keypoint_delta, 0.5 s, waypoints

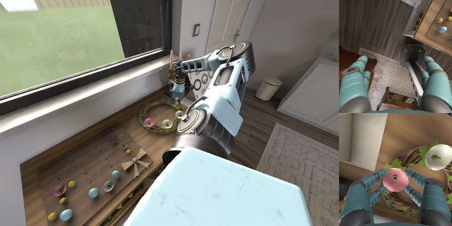R 59 489 608, 0 100 0, -34 0 -94, 37, tips 19 -26 130, 19 27 131, -19 26 130, -19 -27 130. L -390 299 -248, 0 100 0, 39 0 92, 112, tips 19 66 131, 19 -66 131, -19 -66 131, -19 66 131. Base. Head -67 45. Camera 582, 0 71 70, 100 0 0

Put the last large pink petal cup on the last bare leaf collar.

R499504501495499485505499513t499507499i501489497m501490497r501511497 L500500500500500500500500500 B500500500
